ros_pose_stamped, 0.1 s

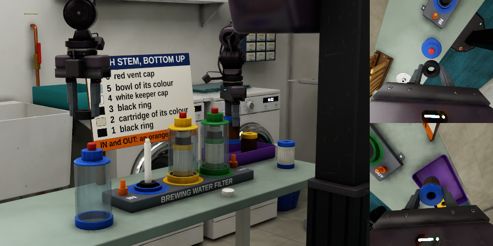R 541 -349 921, 0 0 -100, 89 -46 0, 54. L 337 351 1047, 0 0 -100, -89 -46 0, 42. Base. Camera -693 1011 1218, 72 -67 -16, -68 -73 0
right_pose: {position: {x: 0.5410, y: -0.3488, z: 0.9206}, orientation: {x: -0.854, y: -0.520, z: 0.001, w: 0.000}}
right_gripper: {position: 0.0540}
left_pose: {position: {x: 0.3375, y: 0.3512, z: 1.0471}, orientation: {x: 0.854, y: -0.520, z: 0.001, w: 0.002}}
left_gripper: {position: 0.0417}
base: {forward: 0.0000, left: 0.0000, turn_left: 0.000}

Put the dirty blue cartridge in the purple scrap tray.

right_pose: {position: {x: 0.5409, y: -0.3486, z: 0.9168}, orientation: {x: -0.854, y: -0.520, z: 0.001, w: 0.000}}
right_gripper: {position: 0.0443}
left_gripper: {position: 0.0323}
base: {forward: 0.0001, left: 0.0001, turn_left: 0.000}
